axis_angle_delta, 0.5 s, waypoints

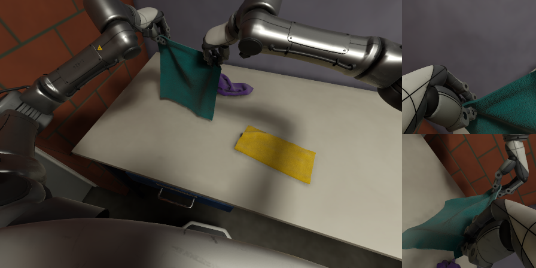R 661 71 1098, 38 -8 -92, 16 99 -1, 0, tips 18 49 131, 24 65 136, 6 62 135, -12 56 132. L 704 276 1127, 39 -8 -92, -90 17 -40, 0, tips 19 -50 132, 29 -59 136, 6 -59 135, -11 -53 131. Base. Head 12 55. Camera 127 17 1436, 56 12 -82, 21 -98 0

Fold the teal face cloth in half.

right position: -1.3 0.2 -2.6; rotation: -0.08 0.01 -1.00 0.7; thumb: 0.2 2.3 -1.2; index: -0.2 -2.2 -0.9; middle: 0.0 -1.0 -0.5; ring: 0.0 0.0 0.0
left position: -1.2 0.2 -2.0; rotation: 0.00 0.06 -1.00 0.9; thumb: 0.3 -2.6 -1.4; index: -0.7 1.8 -0.9; middle: 0.0 0.9 -0.5
base: 0.0 0.0 0.0
head: -0.1 0.0
